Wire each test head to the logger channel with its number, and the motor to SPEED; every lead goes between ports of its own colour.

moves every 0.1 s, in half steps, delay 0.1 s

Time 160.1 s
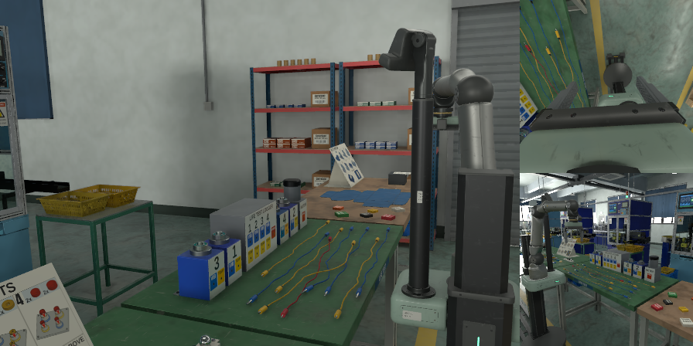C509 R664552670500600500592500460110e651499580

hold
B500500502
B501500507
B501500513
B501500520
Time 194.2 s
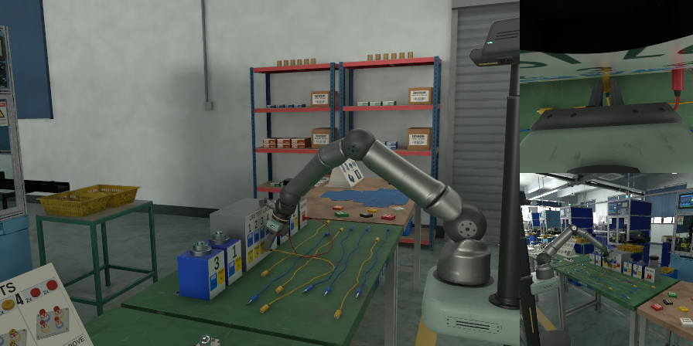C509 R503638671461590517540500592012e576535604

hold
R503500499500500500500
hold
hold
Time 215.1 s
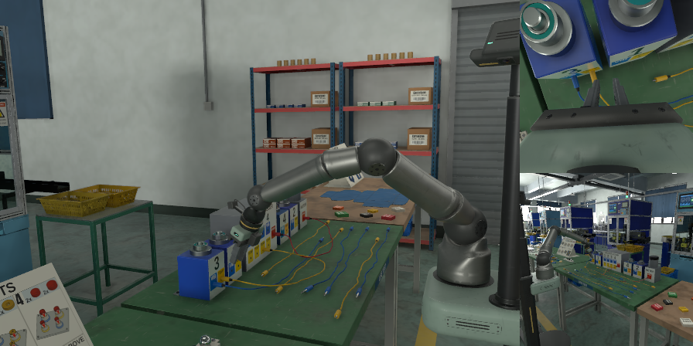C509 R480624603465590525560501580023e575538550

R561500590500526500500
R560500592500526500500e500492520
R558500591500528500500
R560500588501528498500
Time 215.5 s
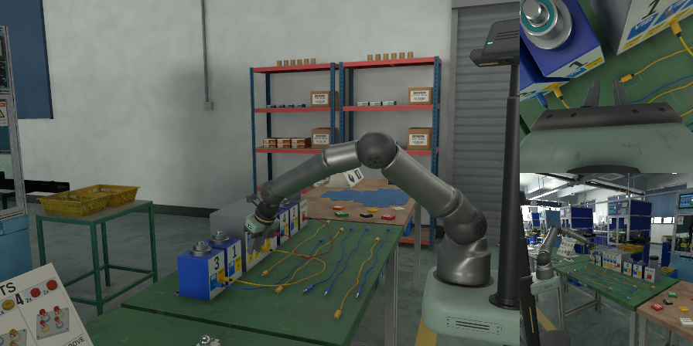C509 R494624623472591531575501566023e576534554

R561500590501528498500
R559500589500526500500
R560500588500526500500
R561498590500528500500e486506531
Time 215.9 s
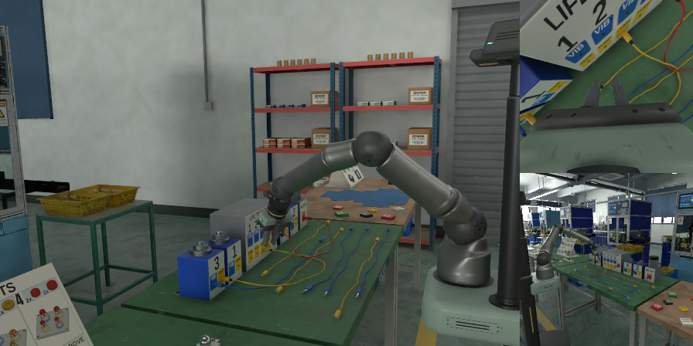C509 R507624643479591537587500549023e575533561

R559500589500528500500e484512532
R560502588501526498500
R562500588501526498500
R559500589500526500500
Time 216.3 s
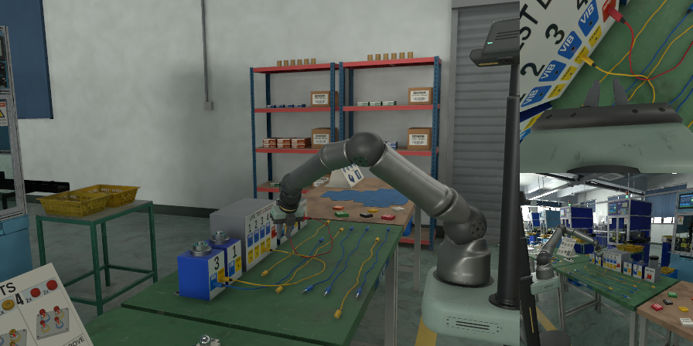C509 R520624663487591540595500530023e572535569

R559500589500528500500
R562500588502528501500
R560500588502526501500e486522553
R560500588500526500500e486528557
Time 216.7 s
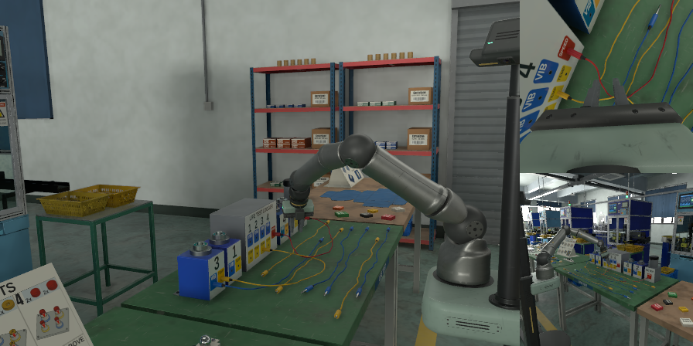C509 R533624683496591542600500509023e570538581

R560500588500528500500e488528562
R562502588500528500500
R560508588500526500500
R559516585500526500500
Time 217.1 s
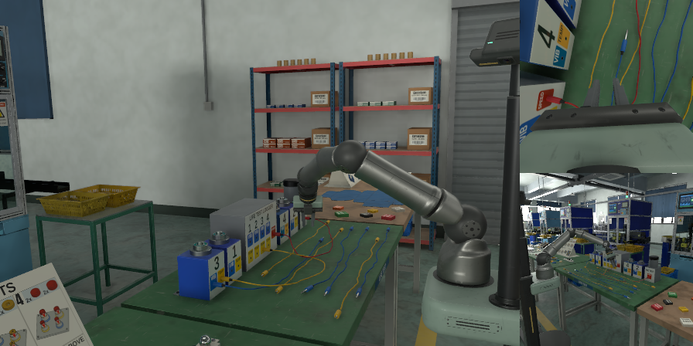C509 R547624702505591542599500488023e567544594

R552536575500526500500
R544556563500526500500
R530564542502520501500e489558541
R517558521502514501500
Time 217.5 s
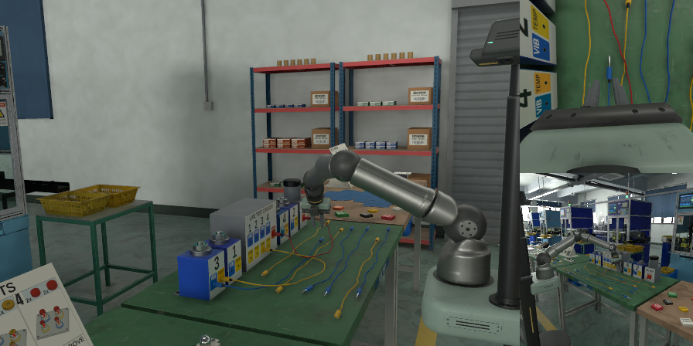C509 R558632719513591539595500468023e566554610

R506534507
R501512503500502500500
hold
hold
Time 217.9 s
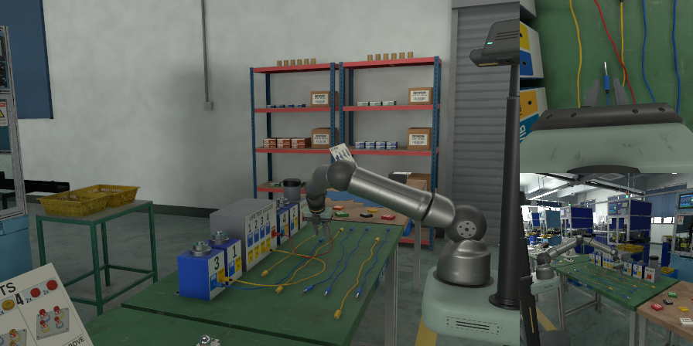C509 R561640722516591539593500462023e565560614

hold
hold
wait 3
R498516499
R498532499
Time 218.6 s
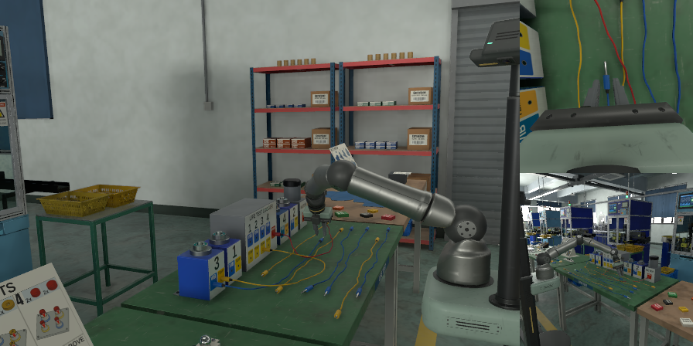C509 R561640722516591539593500462023e565560614

R500534500
R500526500
R500514500
hold
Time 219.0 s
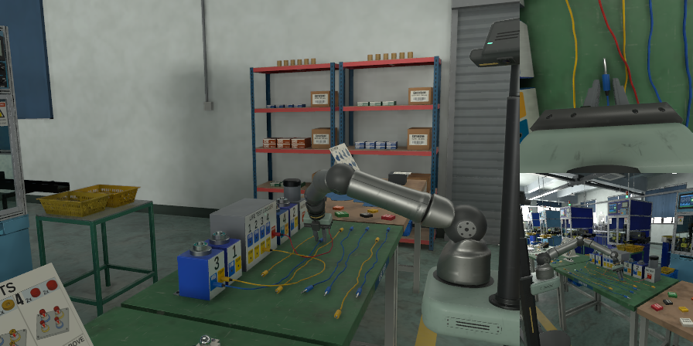C509 R560647722516591539593500462023e564563615

R500500500
R500500500500502500477
hold
hold
hold
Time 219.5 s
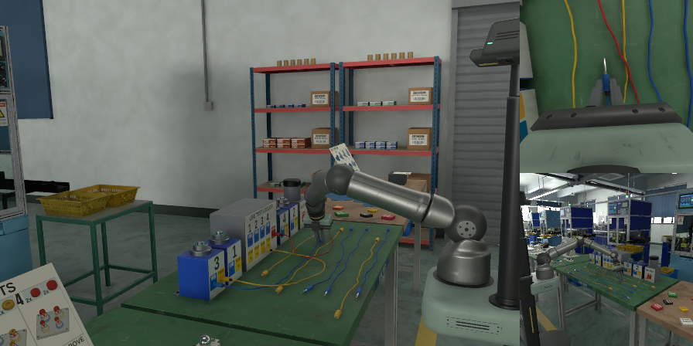C509 R560647722516591539592500461012e564564615

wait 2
R496472498500494500500
R493446495500486500500
R491434490500476500500
R484436486500468500500
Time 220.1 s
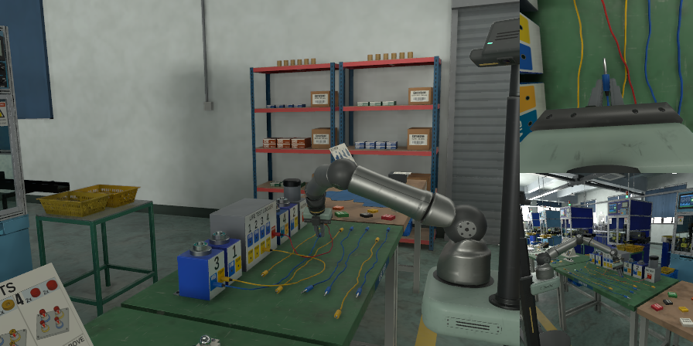C509 R559639721513591540595500469012e565559613

R477440477500464500500
R472450468500464500500e518446469
R465460460500464500500
R461468454500464500500
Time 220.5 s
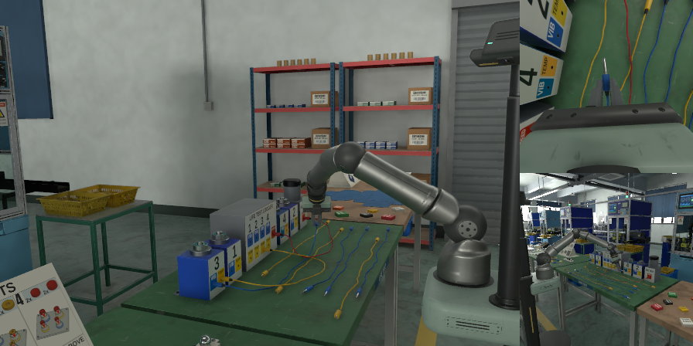C509 R554627715502591542600500495012e570546608

R459476449500464500500
R458484447498464499500
R458488447498464499500
R456490446500464500500
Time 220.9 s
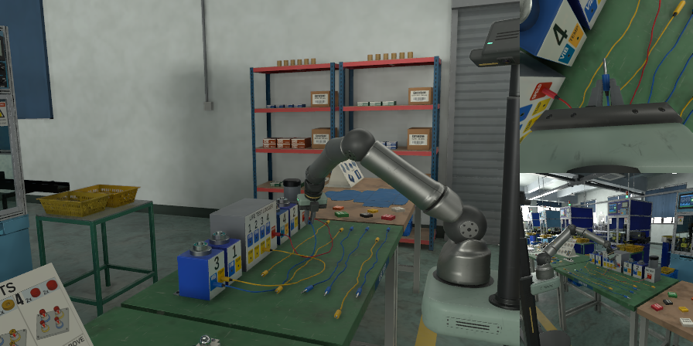C509 R545622704490591541597500523012e575535601

R457492444500464500500
R457492444500464500500
R457492444500464500500
R457494444500464500500e521476487
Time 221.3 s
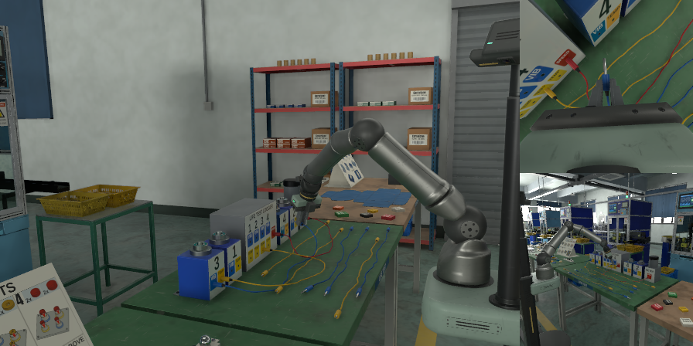C509 R535620692479591537587500549012e580527596

R457494444497464501500e519480491
R457494444497462501500
R459494445500462500500
R460496443500464500500
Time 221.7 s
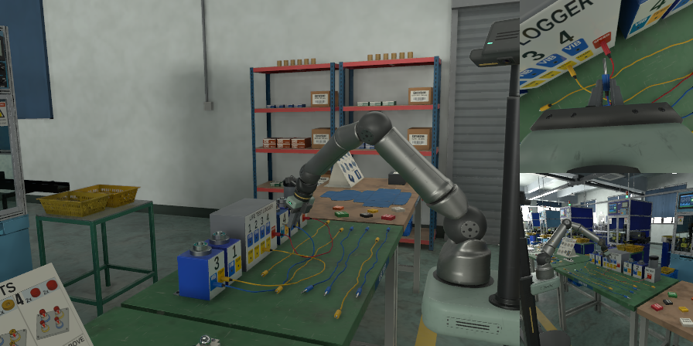C509 R526619679470591529569500572012e585523594

R457498444500464500500
R457504448500464500500
R459520464500470500500
R463532484499478502500
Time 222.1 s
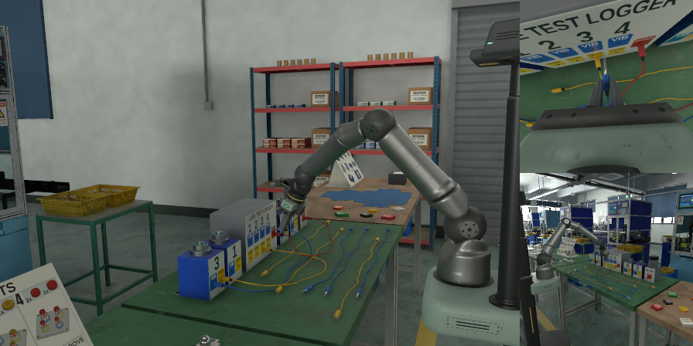C509 R517619667463591520547500588012e588520595

R477526497499488502500
R494508499500496500500
hold
hold
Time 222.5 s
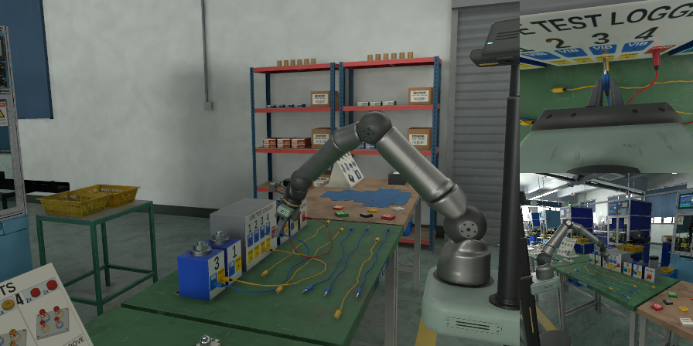C509 R513623666462591517540500592012e586523598

R494500504
R486500507
R483500510
R481498509
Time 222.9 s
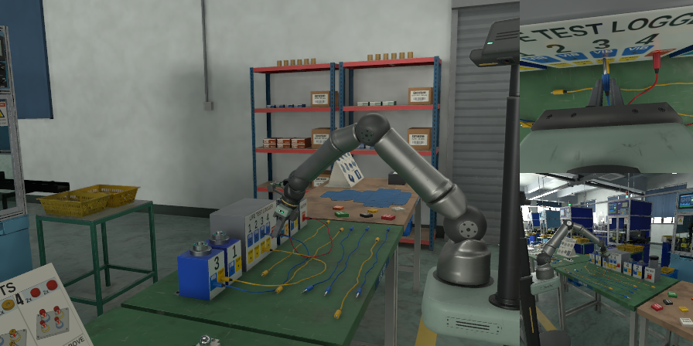C509 R511624667462591517540500592012e585524598

R481500509
R481500509
R481500509
R481500509e485514500
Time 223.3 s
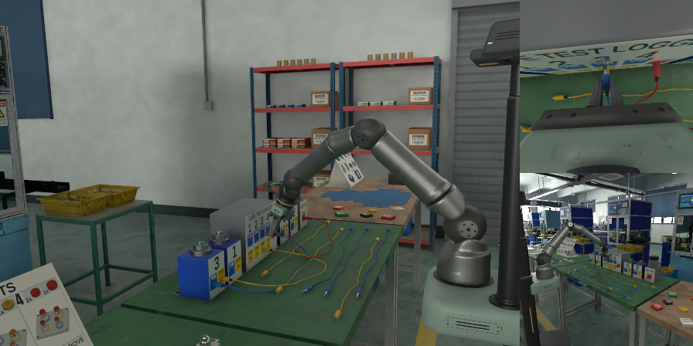C509 R507623669462591517540500591012e582527599

R481500509501500503500
R475500511502500505500
R473500512504500506500
R475500511504500506500
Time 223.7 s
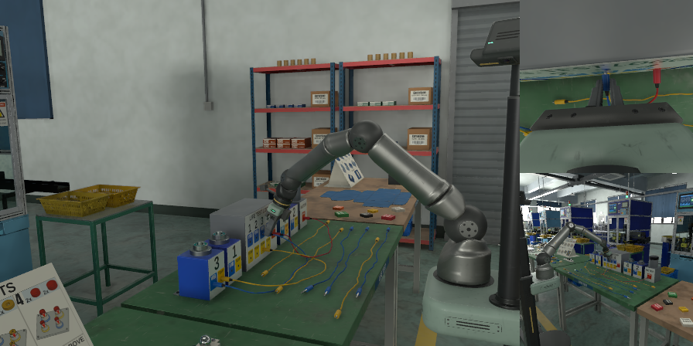C509 R504624670461591517540500592012e580529600

R481498509
hold
R491498505503500503500
R500498500502500501500
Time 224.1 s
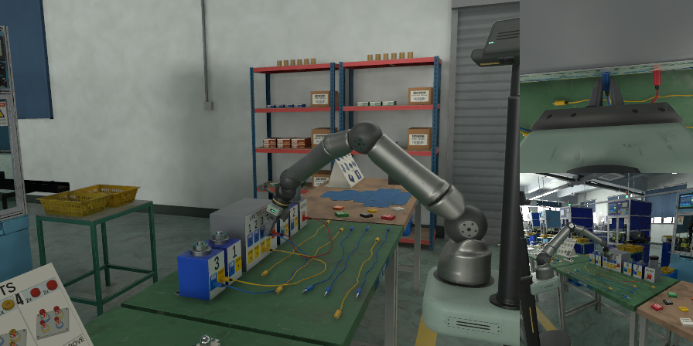C509 R503624670461591517540500592012e579530600

R503500499
R503500499500500500500
hold
hold
R503500499500500500512
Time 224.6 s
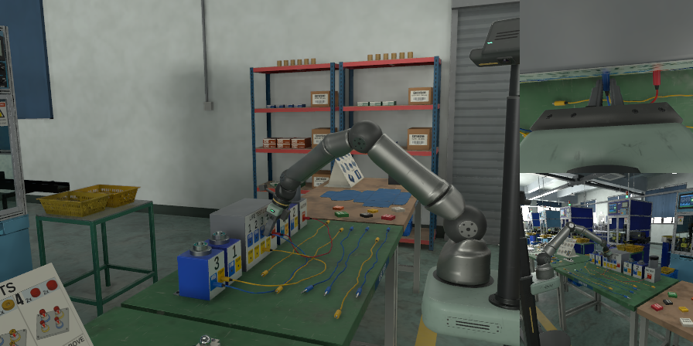C509 R503623670461591517540500592012e580529600

hold
hold
hold
hold
hold
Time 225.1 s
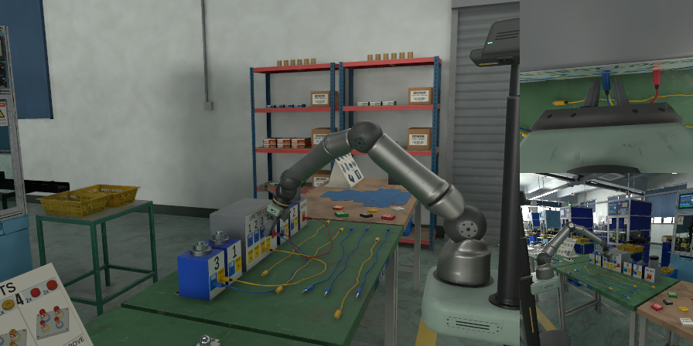C509 R504623670461591517540500592024e580529600

R506480492500496500500
R512462483500488500500
R508466473500476500500
R497486466498468499500
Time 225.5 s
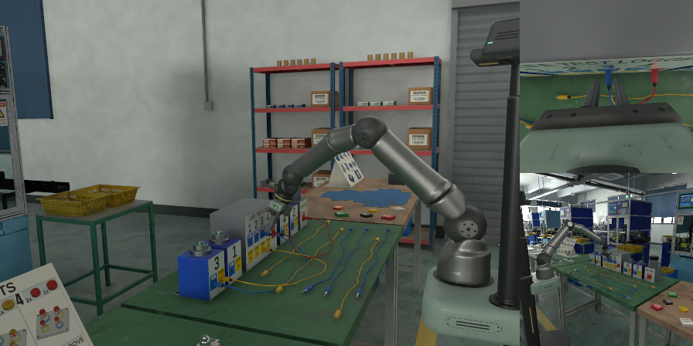C509 R505618668460590515534500594024e583526599

R493498462498464499500
R494504460500464500500
R493506462500464500500
R491508461500464500500e502500505
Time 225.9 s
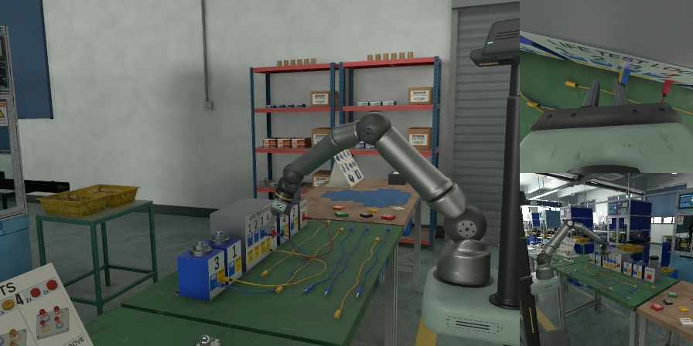C509 R504618659458591503507500600024e586523601

R493508462500464500500
R492510459500464500500
R493510462500464500500
R493512462500464500500
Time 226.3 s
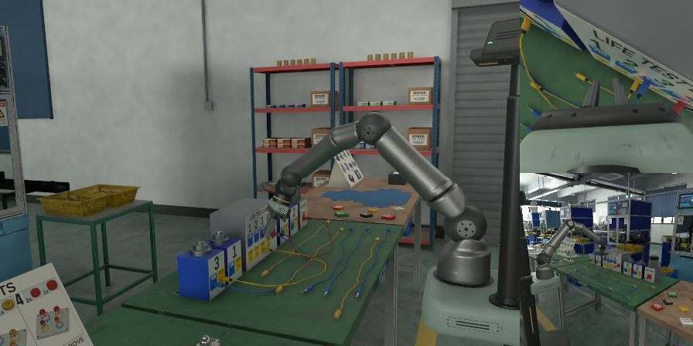C509 R502620650459591492479500598024e587523603

R495512461500464500500
R495514463500462500500
R496516465498464499500
R496518465498464499500
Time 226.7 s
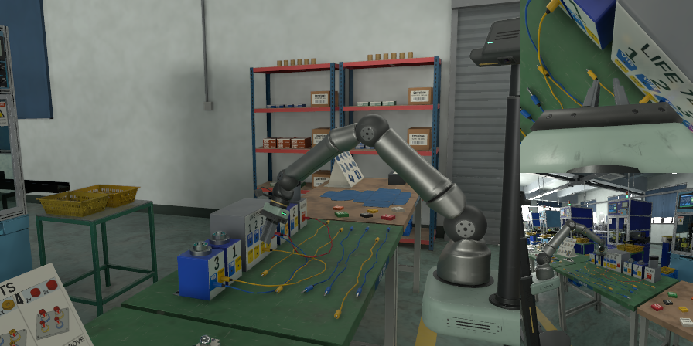C509 R501623642463591481452500588024e586525606

R497520468500464500500
R498524471500464500500
R498530475499464502500
R501532478499464502500
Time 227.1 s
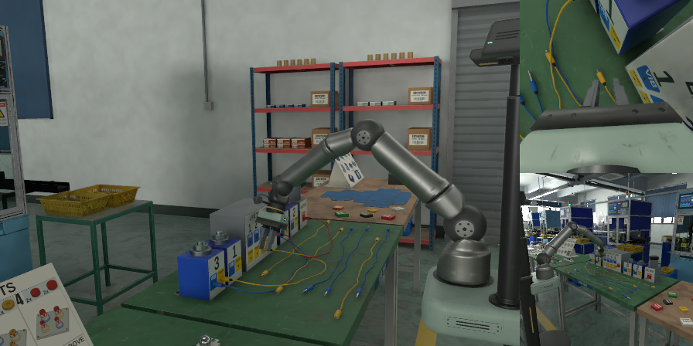C509 R500628635470591471430500571024e583528608

R501534483500464500500e478530510
R501534487500464500500
R500538489500470500500
R502538495500478500500
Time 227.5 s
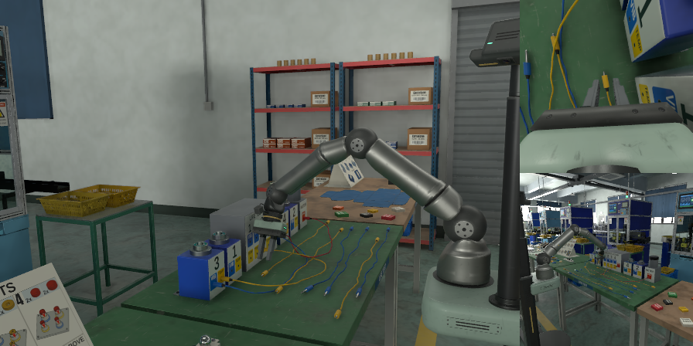C509 R501636632479591463413500550024e579535611

R500524496500486500500
hold
hold
R500516500
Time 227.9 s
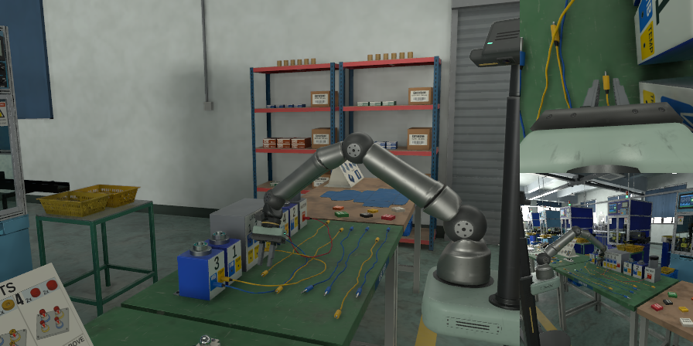C509 R501640631482591462409500542024e577539613

R500532500
R500534500
R502524501
R502514501
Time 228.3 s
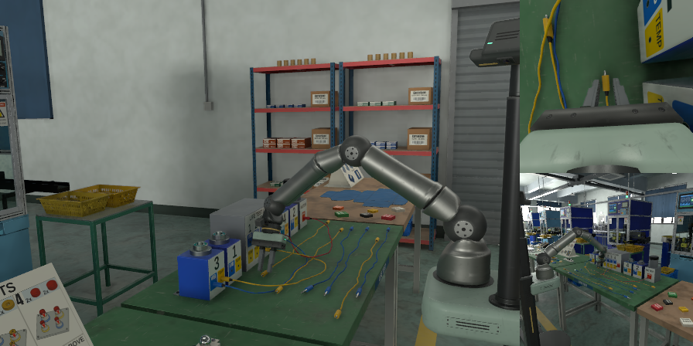C509 R501646631482591462409500542024e576541614

hold
hold
R500500500500500500476
hold
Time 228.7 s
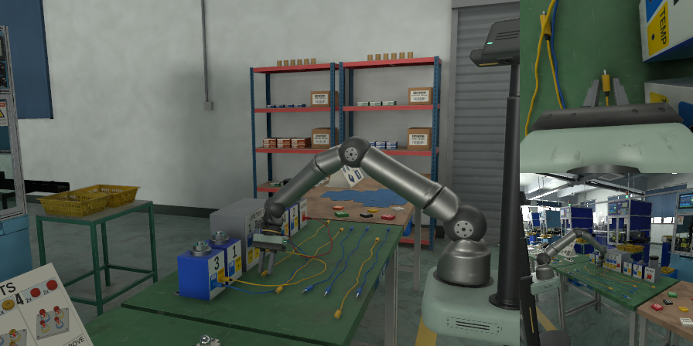C509 R501647631482591462409500542023e575542615

hold
hold
hold
hold
R504466495
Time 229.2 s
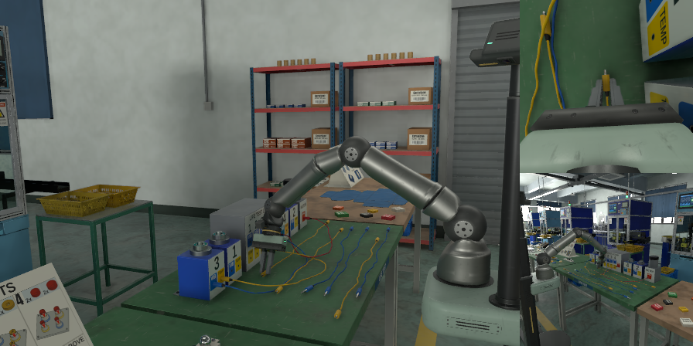C509 R501647631482591462409500542012e575542615

R509432489500502500500
R518410479500512500500
R518408469500524500500e543428453
R497426446500528500500
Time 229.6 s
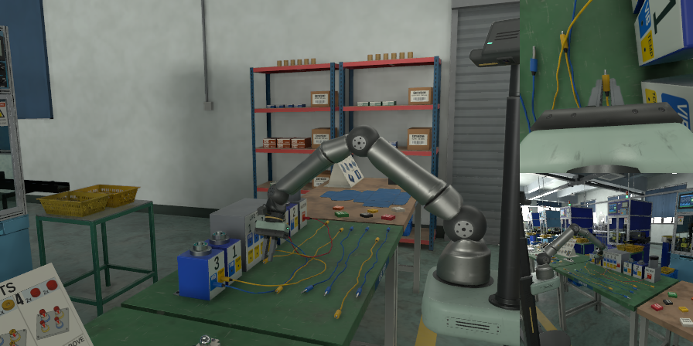C509 R503632628479591463413499548012e581533611

R471458428501530498500
R446500424499530497500
R435528425500530500500
R429544427499530502500
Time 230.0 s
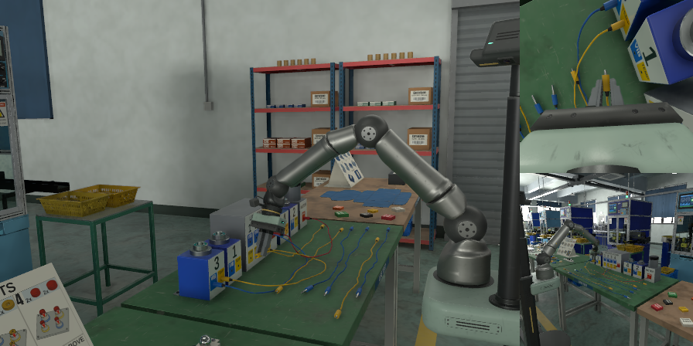C509 R496626612472591469426500567012e584525599

R438546427499532502500
R471544426500532500500
R509536430500530500500e502488446
R552512472502530501500
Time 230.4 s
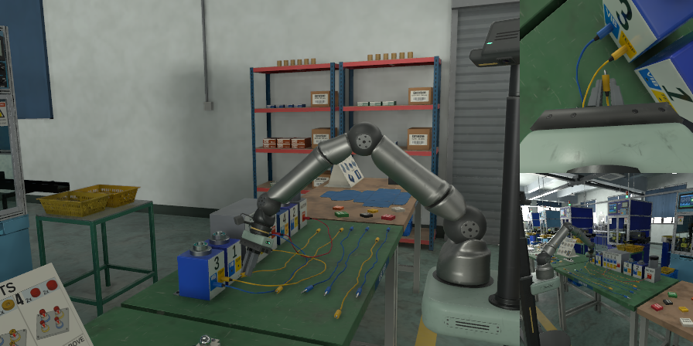C509 R486636596465591476444500583012e577530590

R577492523500530500500
R574476565500530500500
R558472587500530500500
R548472595498530499500
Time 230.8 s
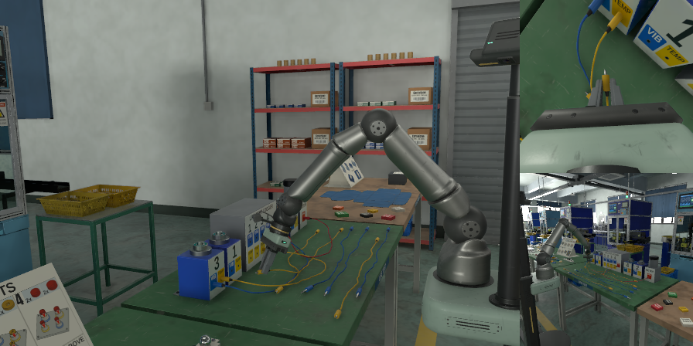C509 R501633603460590485465499594012e586520587

R541472601500530500500
R538472602501530498500e520486509
R538470602501532498500e516490507
R538470602500532500500e517490512
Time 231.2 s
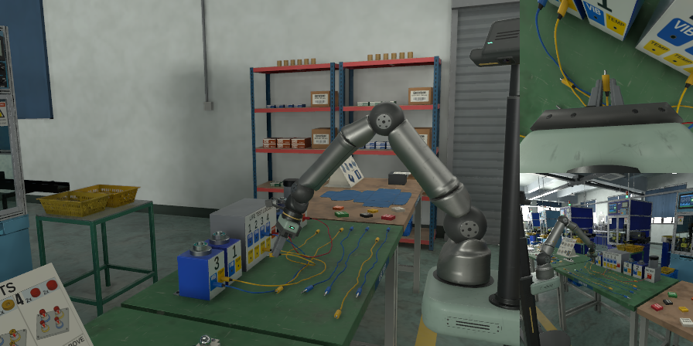C509 R510627625458591495488500599012e593516591

R539474605500530500500
R535480603500530500500
R532488606500530500500
R528508606500530500500
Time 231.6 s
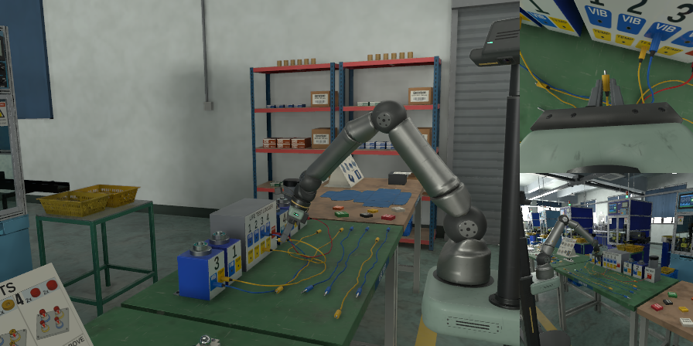C509 R518622648458590504512500599012e596514595

R520530603503532499500
R507554593503532499500
R497568582500528500500e450554539
R487564564500518500500
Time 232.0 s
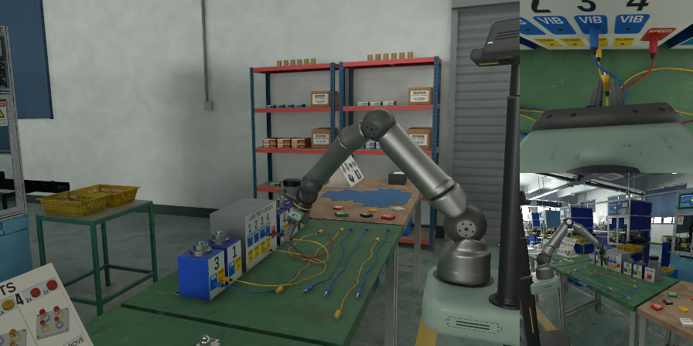C509 R521630670461591515535500594012e590521603

R478546545502508501500
R485524524
R496510509
hold
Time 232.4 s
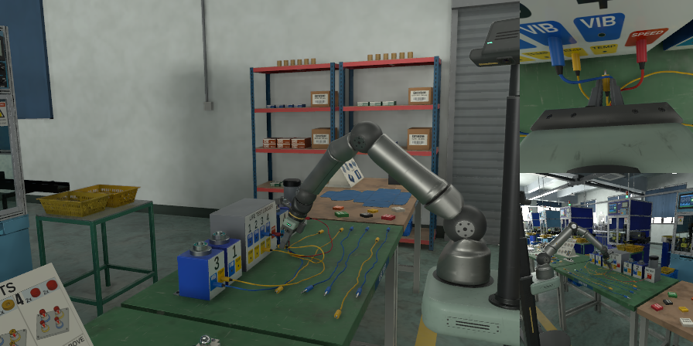C509 R518638678461591517540500592012e582530609

hold
R529500489496500494500
R559496476495500487500
R574482471493500482500
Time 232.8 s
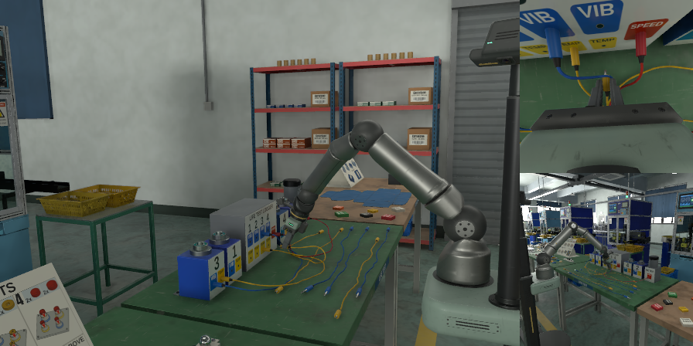C509 R523638677464592516540500592012e583529609

R572466471489500480500
R549448482491500481500
R523442497494500484500e502490470
R505462502496500489500
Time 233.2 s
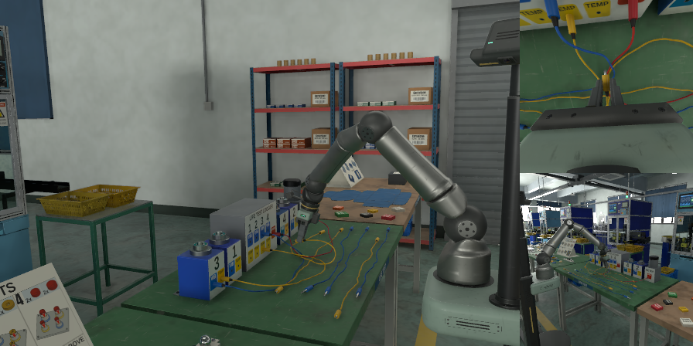C509 R535630672476597511540500592012e587523603

R502486501
hold
hold
R468494514503500508500
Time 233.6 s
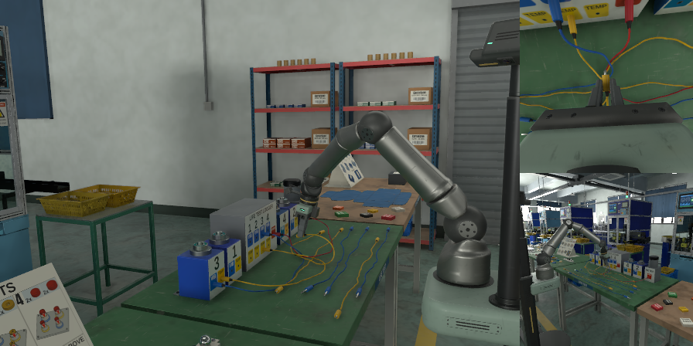C509 R536626673480597509540500592012e587523600

R438488527506500516500
R422492533508500521500
R420500533510500522500
R432526525510500517500
